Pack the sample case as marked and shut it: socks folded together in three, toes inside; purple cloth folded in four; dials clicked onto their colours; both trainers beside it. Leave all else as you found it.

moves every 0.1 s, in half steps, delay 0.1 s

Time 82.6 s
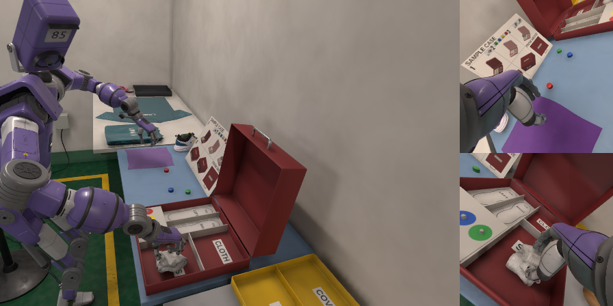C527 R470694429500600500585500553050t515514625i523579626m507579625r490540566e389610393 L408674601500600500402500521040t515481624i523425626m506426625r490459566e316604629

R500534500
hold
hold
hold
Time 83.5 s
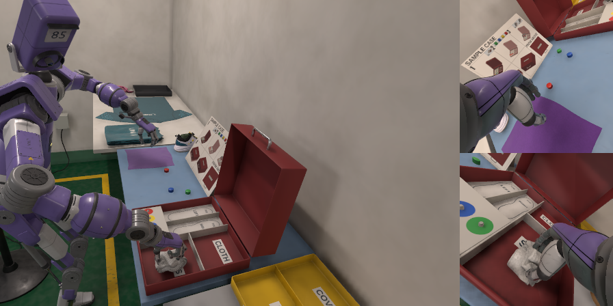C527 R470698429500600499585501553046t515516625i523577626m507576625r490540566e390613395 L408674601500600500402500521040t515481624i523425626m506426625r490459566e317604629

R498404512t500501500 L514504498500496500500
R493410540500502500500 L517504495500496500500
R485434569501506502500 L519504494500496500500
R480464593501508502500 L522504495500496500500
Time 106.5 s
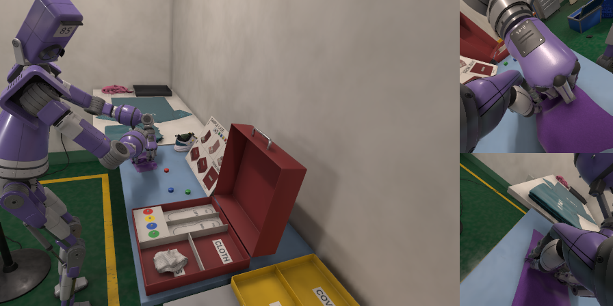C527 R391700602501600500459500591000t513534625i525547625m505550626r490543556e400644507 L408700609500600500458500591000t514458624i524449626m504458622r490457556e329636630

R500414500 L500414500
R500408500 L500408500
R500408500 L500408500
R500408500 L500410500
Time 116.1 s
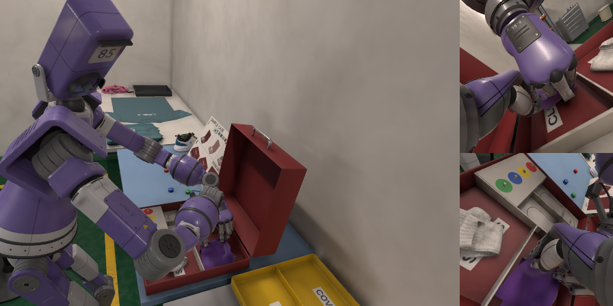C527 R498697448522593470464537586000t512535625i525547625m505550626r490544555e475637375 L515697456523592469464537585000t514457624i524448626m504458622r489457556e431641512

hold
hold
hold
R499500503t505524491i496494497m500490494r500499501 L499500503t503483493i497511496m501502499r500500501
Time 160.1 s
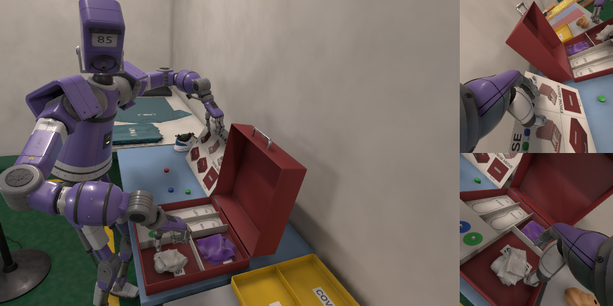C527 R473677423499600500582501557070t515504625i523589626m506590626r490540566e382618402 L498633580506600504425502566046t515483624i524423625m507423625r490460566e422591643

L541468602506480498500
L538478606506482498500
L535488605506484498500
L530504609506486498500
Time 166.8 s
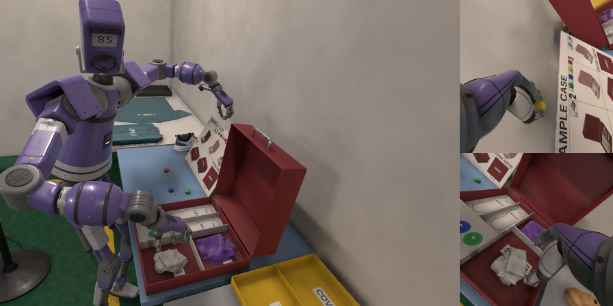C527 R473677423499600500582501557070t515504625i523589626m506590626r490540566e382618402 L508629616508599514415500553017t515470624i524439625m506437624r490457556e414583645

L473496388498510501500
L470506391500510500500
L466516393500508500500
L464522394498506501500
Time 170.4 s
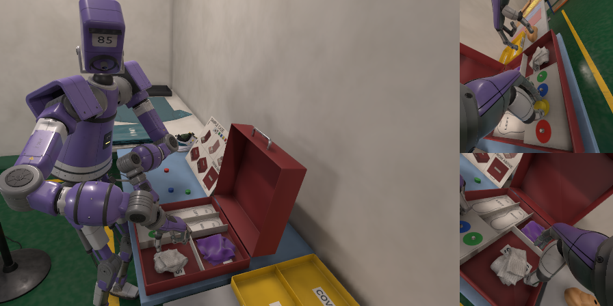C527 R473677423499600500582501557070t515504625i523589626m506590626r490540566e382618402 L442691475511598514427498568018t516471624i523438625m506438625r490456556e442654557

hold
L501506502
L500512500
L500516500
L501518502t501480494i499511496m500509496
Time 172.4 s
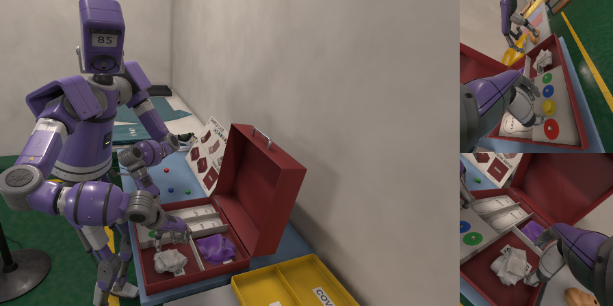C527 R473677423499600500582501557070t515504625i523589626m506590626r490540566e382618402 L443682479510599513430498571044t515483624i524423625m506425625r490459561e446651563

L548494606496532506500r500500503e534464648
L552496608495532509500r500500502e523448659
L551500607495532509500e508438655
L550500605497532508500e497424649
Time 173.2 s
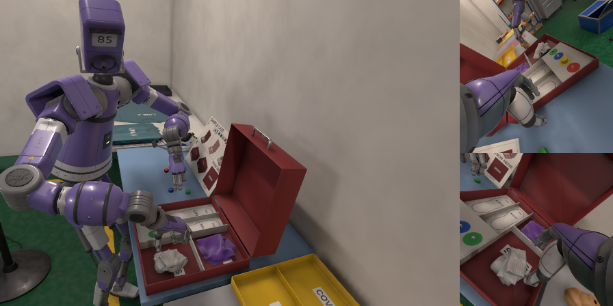C527 R473677423499600500582501557070t515504625i523589626m506590626r490540566e382618402 L463681522504600503468498595046t515484624i523423625m506423625r490460566e446623620

L547524591496526506500
L536544572496520506500
L520560542
L507562517
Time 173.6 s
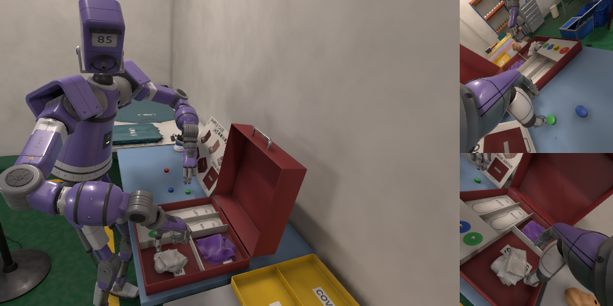C527 R473677423499600500582501557070t515504625i523589626m506590626r490540566e382618402 L472687539500600500485500599046t515484624i523423625m506423625r490460566e442616628

L498542501
hold
hold
hold
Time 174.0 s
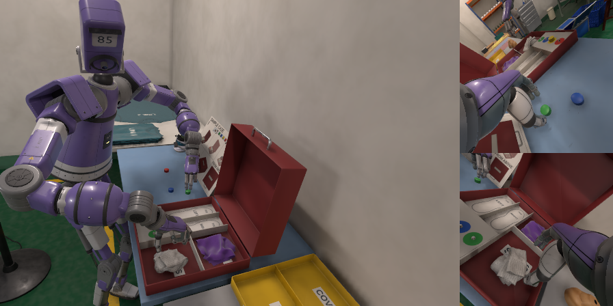C527 R473677423499600500582501557070t515504625i523589626m506590626r490540566e382618402 L472694540500600500485500599046t515484624i523423625m506423625r490460566e442619627

hold
L500516500t500495500i500504500m500504500
L501534497
L499542498i500504500m500504500
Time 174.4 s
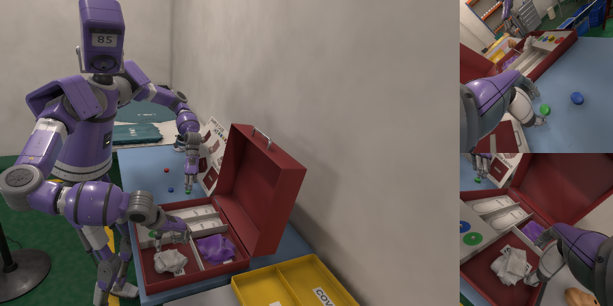C527 R473677423499600500582501557070t515504625i523589626m506590626r490540566e382618402 L472696540500600500485500599042t515482624i523425625m506425625r490460566e442619626

L499538498t500496500i500504500m500504500
L500524500i500504500m500504500
Lt500497500i500504500m500504500
Lt500497500i500503500m501504500
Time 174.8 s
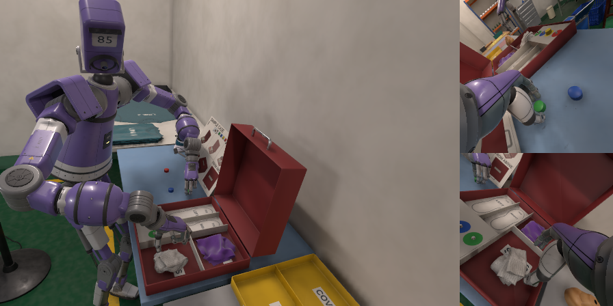C527 R473677423499600500582501557070t515504625i523589626m506590626r490540566e382618402 L472702540500600500485500599031t515477624i523431625m506431625r490460566e442623624

Lt500497500i500504500m501504500
Lt500496500m500504500
Lt500496500i500504500m500504500
Lt500496500i500504500m500504500
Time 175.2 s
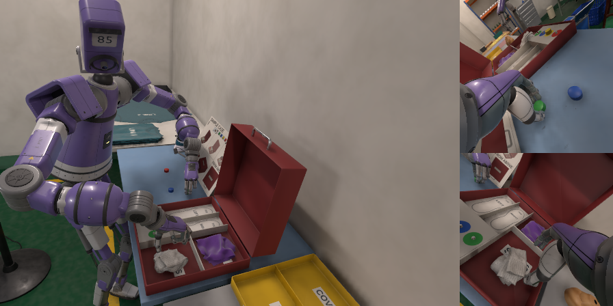C527 R473677423499600500582501557070t515504625i523589626m506590626r490540566e382618402 L472702540500600500485500599024t515473624i523434625m506435625r490460566e442623624

Lt500501500m500500501
L500502500t500495499i500501500m500502499
Lt501484495i499505498m499507497r500500498
Lt502474491i499510497m499511495r500500497
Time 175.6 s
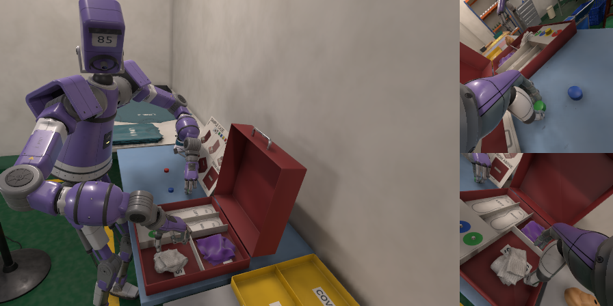C527 R473677423499600500582501557070t515504625i523589626m506590626r490540566e382618402 L472702540500600500485500599020t515471624i524436625m506437625r490460566e442623624

Lt503473490i498512496m499513495r500500497
L500496500i498513496r500500497
L500476500t502475491i498514495m500514494r500500497
L500450500m500513494r500500497e503472512
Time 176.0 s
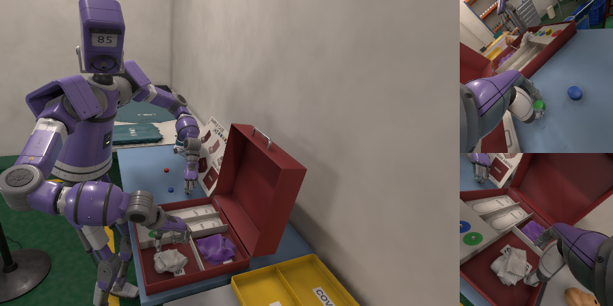C527 R473677423499600500582501557070t515504625i523589626m506590626r490540566e382618402 L472700540500600500485500599018t516470624i524437625m506438625r490460561e442622625

L500424500r500499497
L500412494
L492424464r500499497
L482446432
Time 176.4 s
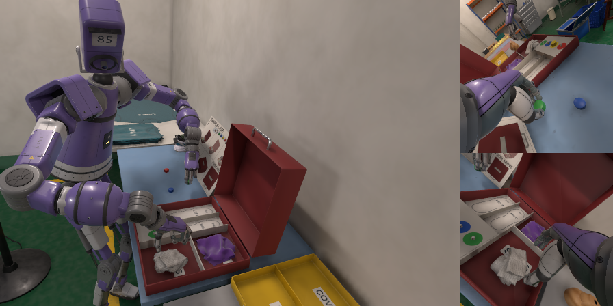C527 R473677424499600500582501557070t515504625i523589626m506590626r490540566e382618402 L471684537500600500485500599018t516470624i524437625m506438625r490459558e443616627

L477470408
L475488400500498500500r500499499
L474496396
L473496394e544542412
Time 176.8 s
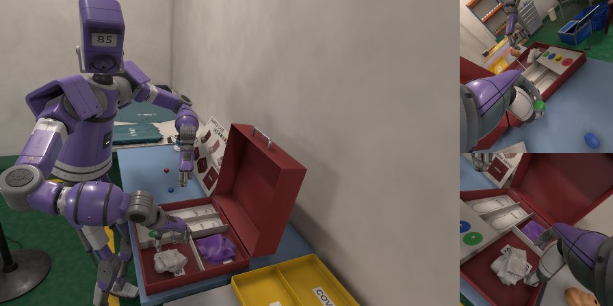C527 R473677423499600500582501557070t515504625i523589626m506590626r490540566e382618402 L466680517500600500485500599018t516470624i524437625m506438625r490458556e452624613

L474498396500498500500e539538408
L473498394e533538402
L474498396499498498500e523536399
L474500396499498498500e516530398
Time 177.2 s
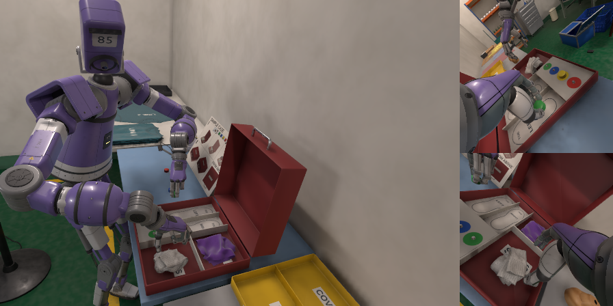C527 R473677423499600500582501557070t515504625i523589626m506590626r490540566e382618402 L461680495500600501483499599018t516470624i524437625m506438625r490457556e459632593

L474502396e511526396
L474502396498498501500e504522394
L473502394e498518392
L474502396499498498500
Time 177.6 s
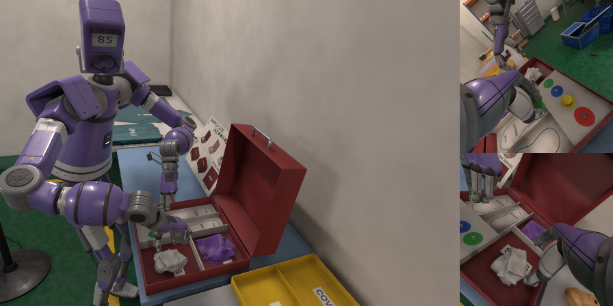C527 R473677423499600500582501557070t515504625i523589626m506590626r490540566e382618402 L456680473499600500482500598018t516470624i524437625m506438625r490457556e460636571

L475508400499498498500
L475516409
L484532442
L494544476
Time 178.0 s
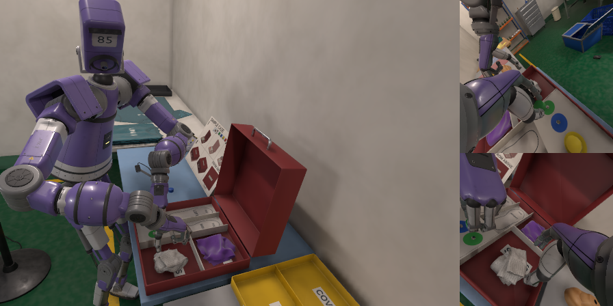C527 R473677423499600500582501557070t515504625i523589626m506590626r490540566e382618402 L451684455500600501481499598018t516470624i524437625m506438625r490457556e457639553

L501542497
L501528502
L501516502
L500512500
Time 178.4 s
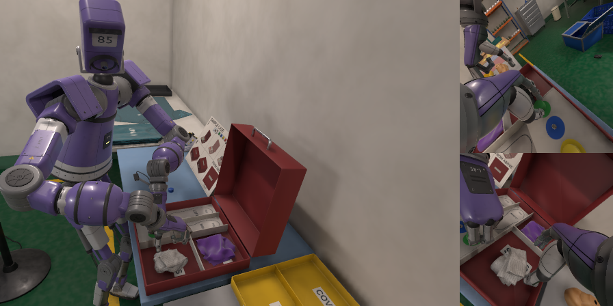C527 R473677424499600500582501557070t515504625i523589626m506590626r490540566e382618402 L451690454500600500481500598018t516470624i524437625m506438625r490457556e454641553

L500508500
hold
L500502500
hold
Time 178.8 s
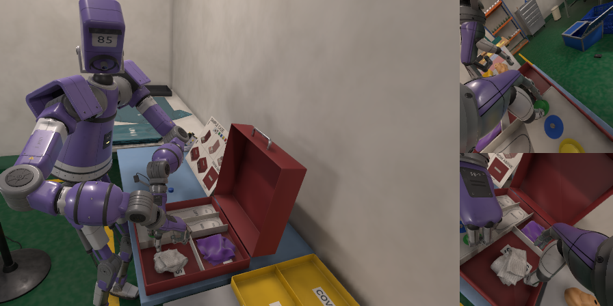C527 R473677423499600500582501557070t515504625i523589626m506590626r490540566e382618402 L451691454500600500481500598018t516470624i524437625m506438625r490457556e454642553

hold
L500506500
L500512500
L500516500
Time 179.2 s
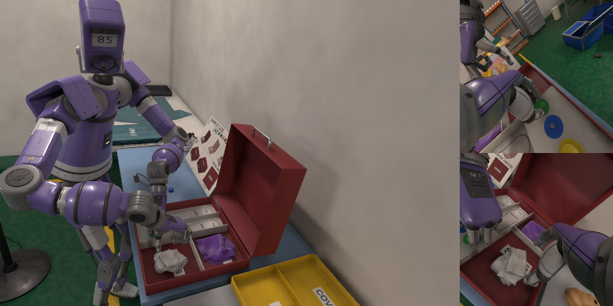C527 R473677424499600500582501557070t515504625i523589626m506590626r490540566e382618402 L451692454500600500481500598017t516470624i524438625m506438625r490457556e454642553

L500516500t502474490i497514495m500511495
L500516500
hold
hold
L500510500t501486496i499506498m500505498
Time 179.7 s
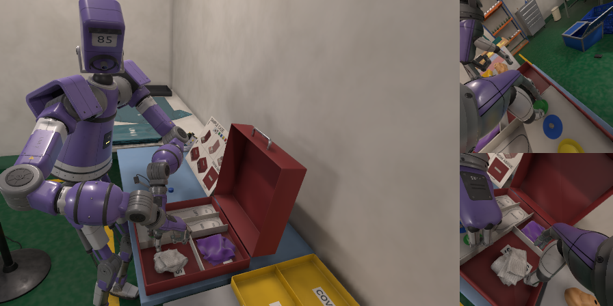C527 R473677424499600500582501557070t515504625i523589626m506590626r490540566e382618402 L451693454500600499481501598018t515471624i524438624m506439624r490457556e453642553

L500506500t500499500i500499500m500500501
L500504500t500501500m500499500
L501502502t500501500i500498500m500498500
L501496502t500501500i500498500m500498500e506492500
L501484502t500502500i500497500m500497500
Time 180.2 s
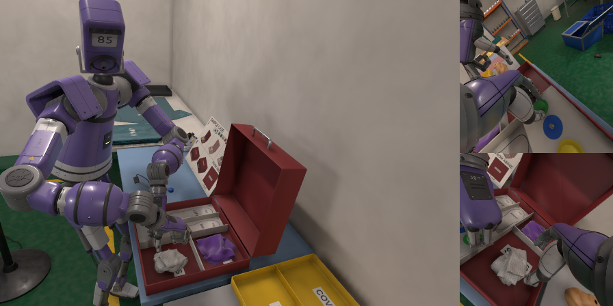C527 R473677423499600500582501557070t515504625i523589626m506590626r490540566e382618402 L451693454500600500481500598022t515473624i524436624m506437624r490457556e454642553

L501458502t500508500i500490500m500490500r500501504
L498438512t500510500i500489501m500488501r500501505
L500444546500508500500i500491501r500501505
L502464582500518500500r500501505
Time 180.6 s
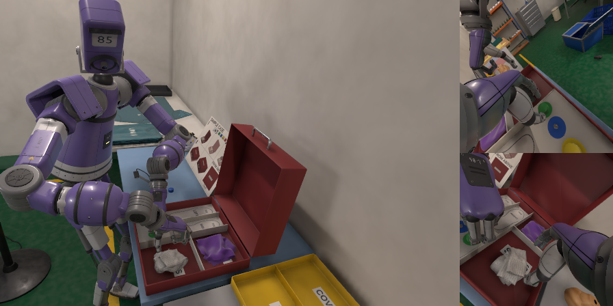C527 R473677423499600500582501557070t515504625i523589626m506590626r490540566e382618402 L451683456500600500482500598041t515482624i524425625m506425625r490458560e458638556

L503484605501524502500m500498500r500501505
L501494610501526502500e521476606
L501498610502526499500
L501500612502526499500
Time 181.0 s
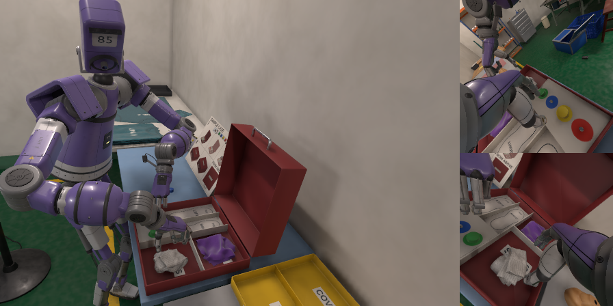C527 R473677424499600500582501557070t515504625i523589626m506590626r490540566e382618402 L451680477500600500498500600046t515484624i524423625m506423625r490460566e462634578

L500500608501524502500
L501502610501524502500
L500502608501524502500
L501504610501524502500
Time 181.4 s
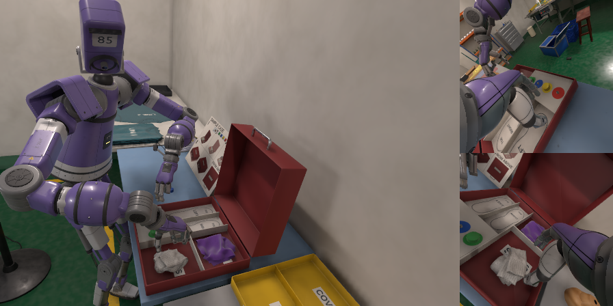C527 R473677424499600500582501557070t515504625i523589626m506590626r490540566e382618402 L451680500501600499516501599046t515484624i524423625m506422625r490460566e459627600

L501504610503524501500
L503504611503526501500
L503504611501526502500
L502508608501524502500
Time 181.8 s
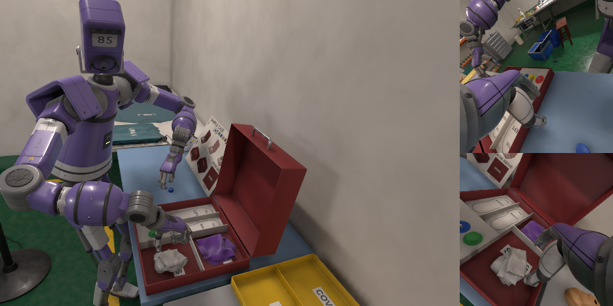C527 R473677423499600500582501557070t515504625i523589626m506590626r490540566e382618402 L451680523501600500533500594046t515484624i524423625m506422625r490460566e451618619

L500528593501520502500e460470554
L500548567500516500500
L501562539
L499558513
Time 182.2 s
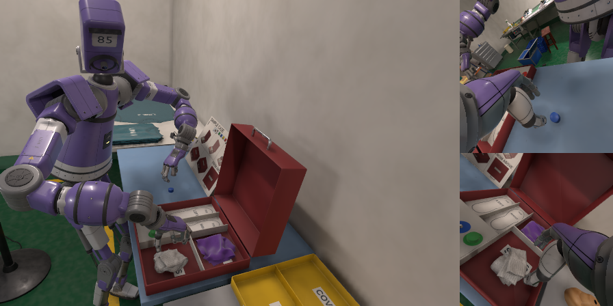C527 R473677424499600500582501557070t515504625i523589626m506590626r490540566e382618402 L451685539500600499544501590046t515484624i524423625m506422625r490460566e445615626

L501538502
hold
L500502500
hold
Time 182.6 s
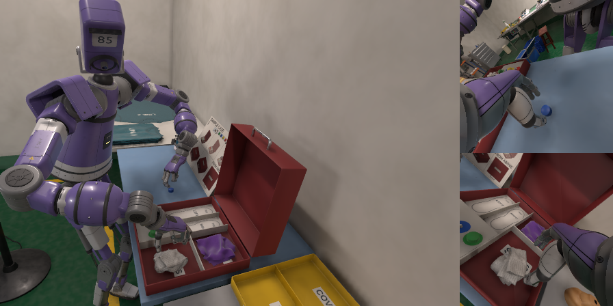C527 R473677423499600500582501557070t515504625i523589626m506590626r490540566e382618402 L451693541500600499545500589046t515484624i524423625m506422625r490460566e444618626

hold
hold
L500516500t500495500i500505500m500505500
L500534500
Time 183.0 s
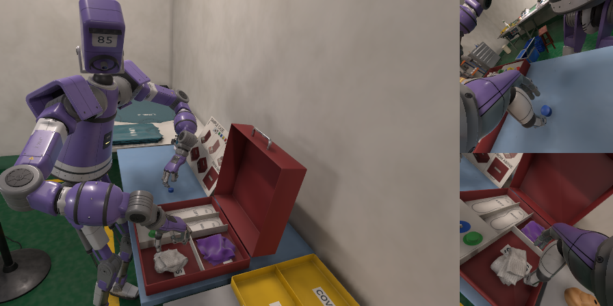C527 R473677423499600500582501557070t515504625i523589626m506590626r490540566e382618402 L451695540500600500545500589044t515483624i524424626m506424625r490460566e444618625

L500542500t500495500i500505500m500505500
L500538500t500496500i500505500m500505500
L500524500t500496500i500505500m500505500
L500510500i500506500m500505500
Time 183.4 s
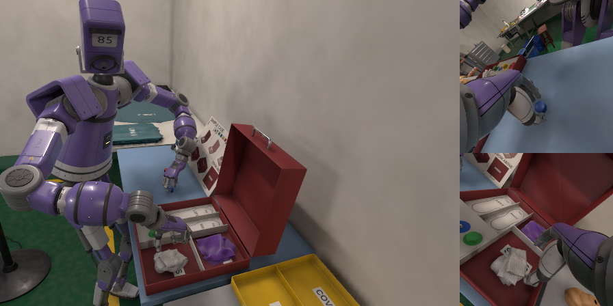C527 R473677423499600500582501557070t515504625i523589626m506590626r490540566e382618402 L451702540500600500545500589031t515477624i524431626m506431625r490460566e444622623

Lt500496500i500506500m500505500
Lt500496500i500506500m500505500
Lt500496500i500506500m500505500
Lt500501500i500502500m500505500
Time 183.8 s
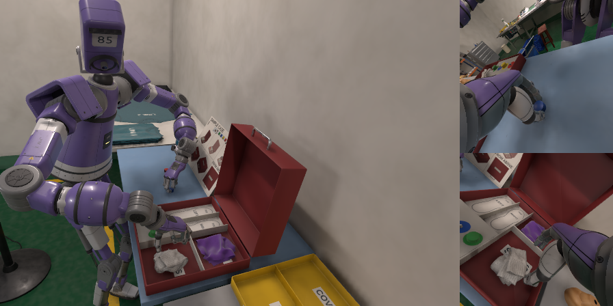C527 R473677423499600500582501557070t515504625i523589626m506590626r490540566e382618402 L451702540500600500545500589022t515474624i524438626m506437625r490460566e444622623

Lt500501500i500500499m500505500
Lt500494499i499505499m500502499
Lt501482495i498509497m500505497r500500498
Lt502481495i499509498r500500497
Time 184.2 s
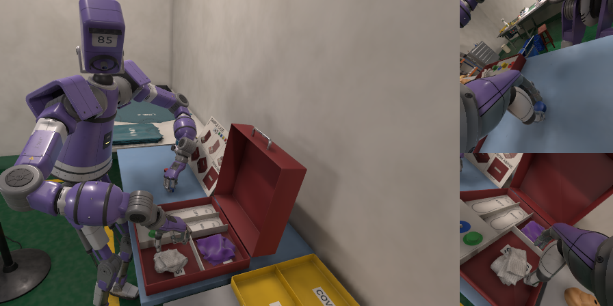C527 R473677423499600500582501557070t515504625i523589626m506590626r490540566e382618402 L451702540500600500545500589020t515474624i524439626m506439625r490460565e444622623

Lt502480494i498510496m500507496r500500497
Lt502480494i498511496m500509496r500500497
L500496500i498512496r500500497
L500476500t503479493
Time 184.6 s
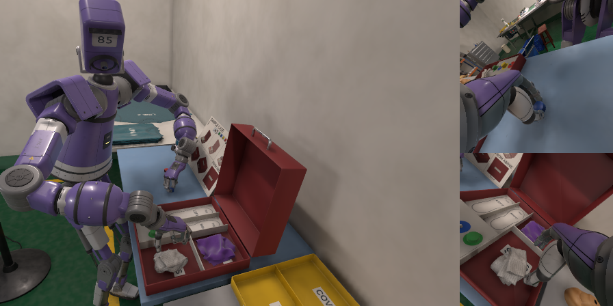C527 R473677423499600500582501557070t515504625i523589626m506590626r490540566e382618402 L451702540500600500545500589018t514473624i524440625m506439625r490459561e444622623

L500450500t503478493r500499497
L500426500
L500412494501502502500t503478493i497513495m499510495r500499497e507460512
L498424464501506502500t503476492m499511495
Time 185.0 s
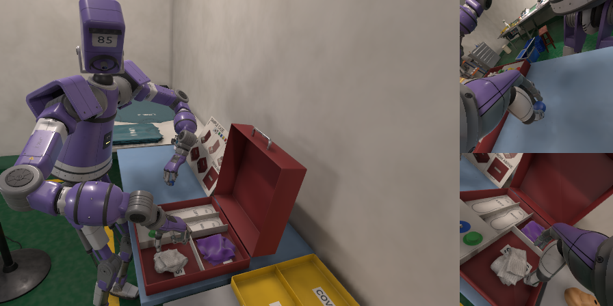C527 R473677424499600500582501557070t515504625i523589626m506590626r490540566e382618402 L451688540500600500545500589018t515472624i525440626m506439625r490458558e444615626

L496448432500510500500t504473491i497515495m499512495r500499498
L494472407500514500500t504472490i497515494
L494486396500516500500r500499499
L493494390500516500500t504473490m500512494
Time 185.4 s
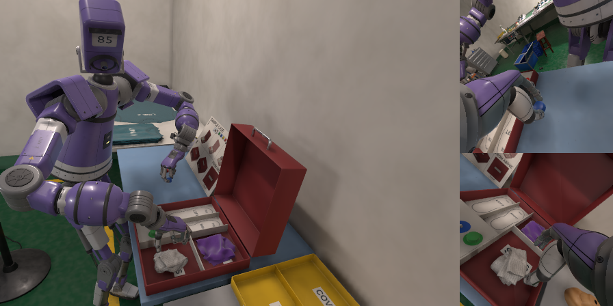C527 R473677423499600500582501557070t515504625i523589626m506590626r490540566e382618402 L450680523500600500553500585017t515472624i524440626m505439625r490457556e455619613

L491498391500516500500e554524391
L493498395500514500500e545516390
L492498393500514500500e535514388
L491500391500516500500e526516385
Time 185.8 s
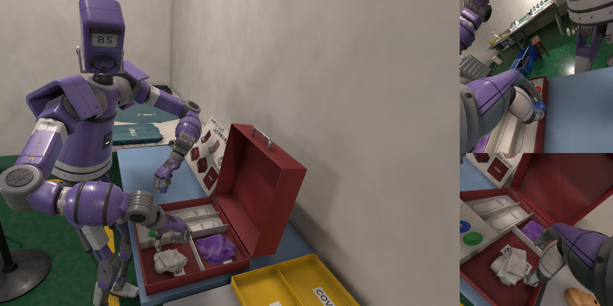C527 R473677423499600500582501557070t515504625i523589626m506590626r490540566e382618402 L449680500500600501562500578018t515472624i524440625m506439625r490457555e465623590

L491502395497516499500e516512387
L492502393497516499500
L493504395499514498500
L492508397500514500500
